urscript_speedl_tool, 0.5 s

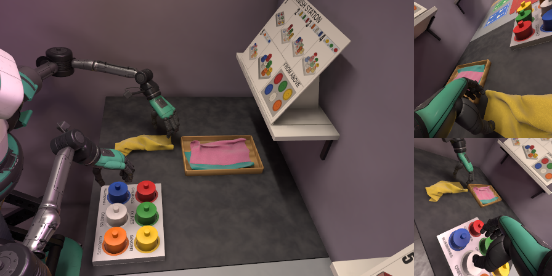R -208 758 699, 0 100 0, 80 0 60, 50, tips 15 15 124, 21 79 126, 4 79 125, -13 80 122, -28 82 109. L -95 849 1053, 4 100 0, -78 3 63, 62, tips 15 -7 125, 21 -84 126, 4 -83 125, -13 -85 122, -28 -85 109. Base. Camera 1694, 6 64 77, 100 -10 0

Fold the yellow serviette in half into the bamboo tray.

speedl(in_tool([0.000, 0.000, 0.000, 0.00, 0.00, 0.00]), a=5) # right
rq_move(123) # right
set_thumb([0.000, 0.000, 0.000]) # right
set_index([0.000, 0.000, 0.000]) # right
set_middle([0.000, 0.000, 0.000]) # right
set_ring([0.000, 0.000, 0.000]) # right
set_little([0.000, 0.000, 0.000]) # right
speedl(in_tool([0.018, -0.048, 0.010, 0.01, 0.01, 0.57]), a=5) # left
rq_move(132) # left
set_thumb([0.000, -0.009, 0.000]) # left
set_index([0.000, 0.012, 0.000]) # left
set_middle([0.000, 0.010, 0.000]) # left
set_ring([0.000, 0.012, 0.000]) # left
set_little([0.000, 0.009, 0.000]) # left
set_base([0.000, 0.000, 0.000])
